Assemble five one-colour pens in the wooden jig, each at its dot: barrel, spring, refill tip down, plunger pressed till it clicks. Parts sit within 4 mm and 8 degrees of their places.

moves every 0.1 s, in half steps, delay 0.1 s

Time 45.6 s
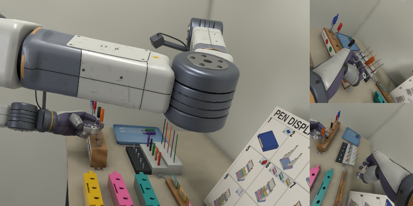C513 R527565499500600500504500600003t515534624i516560625m506544574r490540566l479539560e521532394 L475595527596522481481498402000t518464606i519444608m507455563r490457556l478458551e347595534

L498524500
L498520500
hold
hold
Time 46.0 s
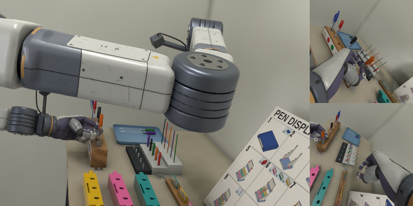C513 R527565499500600500504500600003t515534624i516560625m506544574r490540566l479539560e521532394 L475599527595524481481498402000t518464606i519444608m507455563r490457556l478458551e346595533

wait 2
Lt500497499i500503499
Lt499500500i500501500
Lt500502500i500498500
Lt500503500i500497500
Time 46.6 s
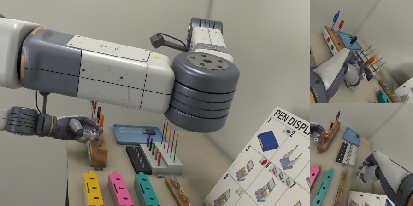C513 R527565499500600500504500600003t515534624i516560625m506544574r490540566l479539560e521532394 L475599527595524481481498402000t517464606i518443609m507455563r490457556l478458551e346595533

hold
Lt500501500i499497500m500501503r500501502l500501501
L491500503m500501507r500503504l501503503
L477498504i500499499m500502507r500502506l500502505
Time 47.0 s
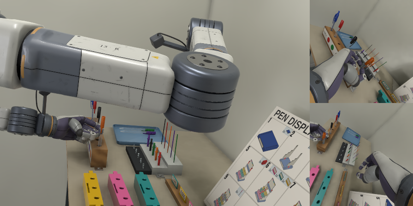C513 R527565499500600500504500600003t515534624i516560625m506544574r490540566l479539560e521532394 L475599527595524481481498402004t518466606i518440609m507455564r490457557l478458551e346595533

L469480505499502496500m499500506r500501503l500501503e460486483
L475450504496500487500m500500502r500500502l500500502
L488422508497498483500m500500502r500500502l501500502
L506402515499496484500m500500502e515500521
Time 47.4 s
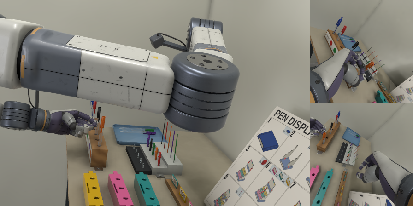C513 R527565499500600500504500600003t515534624i516560625m506544574r490540566l479539560e521532394 L470592528596519481481498402004t518466606i518439608m506457571r490460562l478461556e340593531

L523414534501492496500r500500502e547504548
L540444555503488517500m500500502r500500502l500500502e580506566
L550474567505486531500r500500502e598504569
L555488570506486539500r500500502l500500502e609502563
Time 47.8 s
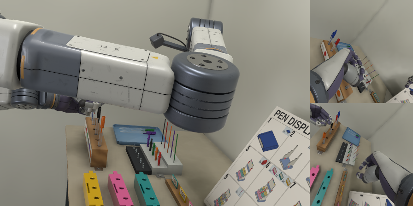C513 R527565499500600500504500600003t515534624i516560625m506544574r490540566l479539560e521532394 L475578536597522487487499401004t518466606i518439608m506457574r490460565l479461558e348593538

L552496567506484539500e607498552
L548498567506486539500e604492544
L543502570505486541500e599486541
L546510579503490541500l500499501e587478541
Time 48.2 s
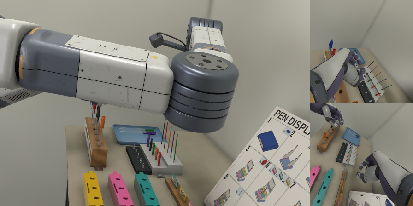C513 R526564498500600500504500600003t515534624i516560625m506544574r490540566l479539560e521532394 L483577547590544497497500400004t518466606i518439608m507457574r490460566l479462558e369593549

L536514575503490541500e575474535
L527514571506490539500e566472529
L523516569506490539500e561470526
L523520571503490541500
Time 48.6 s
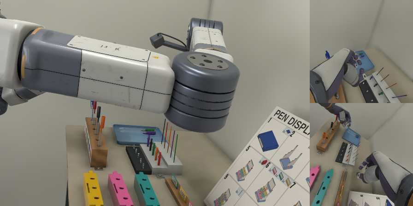C513 R527565499500600500504500600003t515534624i516560625m506544574r490540566l479539560e521532394 L490581563573568504503503400004t518466606i518439608m507457574r490460566l479461559e385588556

L525522571503490541500
L525522571503490541500
L525520571503490541500
L525520571503488541500
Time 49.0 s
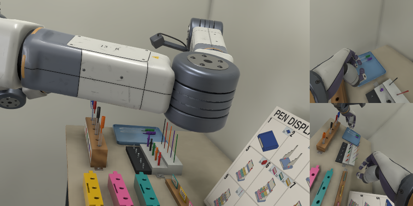C513 R527565499500600500504500600003t515534624i516560625m506544574r490540566l479539560e521532394 L495586580548587511509507401004t518466606i518439608m507457574r490460566l479461559e398582560

L525522571502488539500
L525524571502488539500
L525526571501488541500
L525530569501488541500
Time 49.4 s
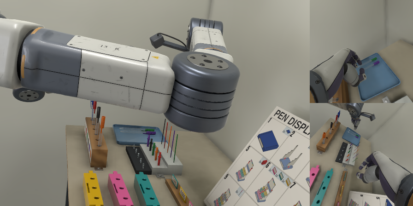C513 R527565499500600500504500600003t515534624i516560625m506544574r490540566l479539560e521532394 L499591594521597514515512402004t518466606i518439608m507457574r490460566l479461559e411575562

L520544560500488538500
L517568545498490534500
L512574528498492526500
L506566513499496516500
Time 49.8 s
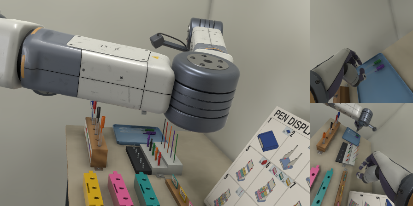C513 R527565499500600500504500600003t515534624i516560625m506544574r490540566l479539560e521532394 L501599604497599514518515403004t518466606i518439608m507457574r490460566l479461559e426567558

L503542505501498508500
L500522502
hold
hold
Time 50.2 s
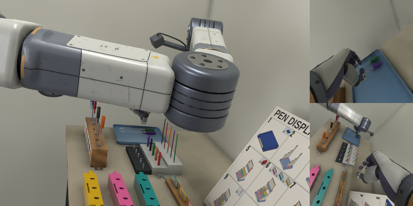C513 R527565499500600500504500600003t515534624i516560625m506544574r490540566l479539560e521532394 L502609606488598514519516403004t518466606i518439608m507457574r490460566l479461559e431567555

hold
hold
L500514500
L500530500
L500544500e501506494
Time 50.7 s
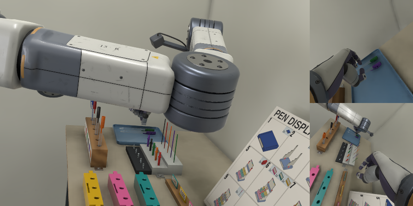C513 R527565499500600500504500600003t515534624i516560625m506544574r490540566l479539560e521532394 L502610606489598514519516403004t518466606i518439608m507457574r490460566l479461559e431567554

L500546502
L500538500
L501526496
L501516494500502500500
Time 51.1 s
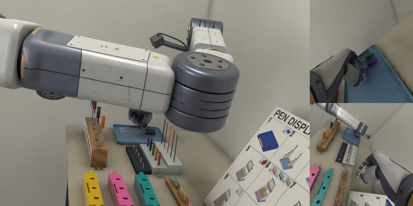C513 R527565499500600500504500600003t515534624i516560625m506544574r490540566l479539560e521532394 L502619606488598514519516403004t518466606i518439608m507457574r490460566l479461559e432568553

L501512494
hold
hold
hold
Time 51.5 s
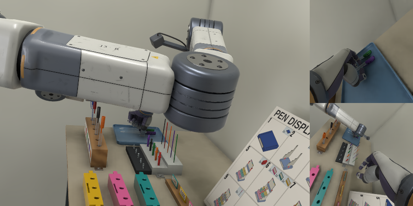C513 R527565499500600500504500600003t515534624i516560625m506544574r490540566l479539560e521532394 L502620605489598514518516403003t518466606i518439608m507457574r490460566l479461559e432569552

Lt500501501
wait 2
Lt500496501i501505500
Li500505500
L500502500i500505500
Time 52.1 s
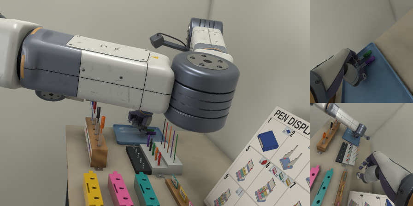C513 R527565499500600500504500600003t515534624i516560625m506544574r490540566l479539560e521532394 L502620605489598514518516403002t518465606i518440608m507457574r490460566l479461559e432569552

Lt500502499i500501499
Lt500500498i500503498m500499499r500500499l500500499
Lt501499498i501503498m500500497r500500497l500500498
Lt500497499l501500497
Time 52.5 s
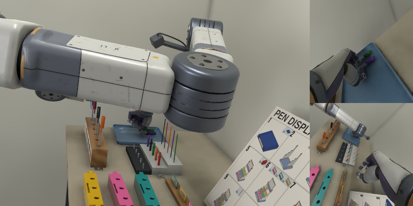C513 R527565499500600500504500600003t515534624i516560625m506544574r490540566l479539560e521532394 L502620605489598514518516403000t518464605i519443607m507457573r490460566l478461559e432569552

Li500503499m500500497r500500497
L500492500t500496499i500504499m500500497r500500497l501499498
L500478500498500498500i501505498m500500497r500500497l500500498
L498456500500502490500t501495498m500500497r500500497l500500498
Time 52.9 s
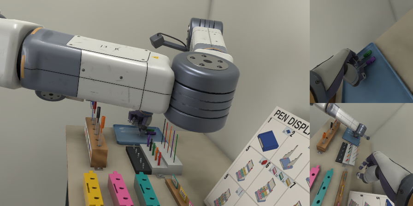C513 R527565499500600500504500600003t515534624i516560625m506544574r490540566l479539560e521532394 L502620605489598514518516403000t518464606i519444608m507457569r490460562l479460556e432569552

L494432499500504478500t501494497i501506497m500500497r500500497l500500498
L488412500499504467500m500500497l500499498
L486400500500504464500m500500497r500499498l500499498
L487404492500504462500e439502537
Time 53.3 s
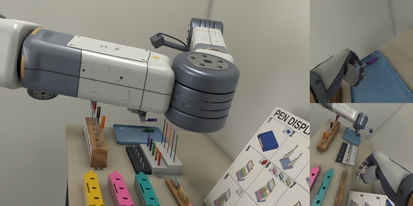C513 R527565499500600500504500600003t515534624i516560625m506544574r490540566l479539560e521532394 L501605605506599513518512402000t518464606i519444608m507457566r491460559l479460553e423571558

L485414481500504462500
L481428468500504462500m500499498r499499499l500499499
L477440458502502462500
L473456443505502460500
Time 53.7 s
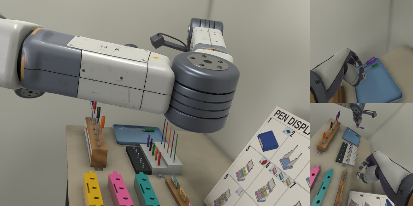C513 R527565499500600500504500600003t515534624i516560625m506544574r490540566l479539560e521532394 L499588601532594514519508402000t518464606i519444608m507456563r490459557l478459552e411573564

L471470432505502460500m500499500r500499499
L468478424505502460500
L468482422504502462500e440536484
L469484420504500462500e442534480
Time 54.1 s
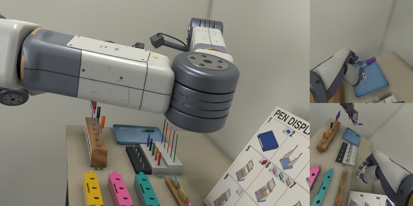C513 R527565499500600500504500600003t515534624i516560625m506544574r490540566l479539560e521532394 L494581587556581516520506402000t518464606i519444608m507455563r490458556l478458551e398580562

L469484420504500462500e447534477
L469484418507500461500e448536471
L469486418507502461500e451534467
L469486420507502461500e453534464
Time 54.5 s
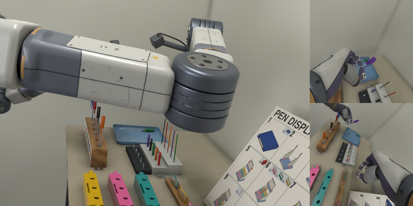C513 R527565499500600500504500600003t515534624i516560625m506544574r490540566l479539560e521532394 L489578573574565519521505402000t518464606i519444608m507455563r490458556l478459551e387587558

L469486420506500463500e458534461
L471486420507500461500e461532457
L471486418507500461500e463532453
L470496424506500463500e457530452
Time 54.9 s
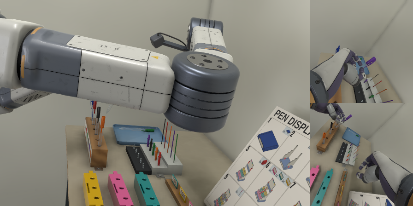C513 R527565499500600500504500600003t515534624i516560625m506544574r490540566l479539560e521532394 L483574557588542521522504402000t518464606i519444608m507455563r490458556l478459551e379594550

L469512430506500463500e449524453
L470536448506500464500e436514461
L471564467505500468500e430504470
L474572484506500477500e438496482
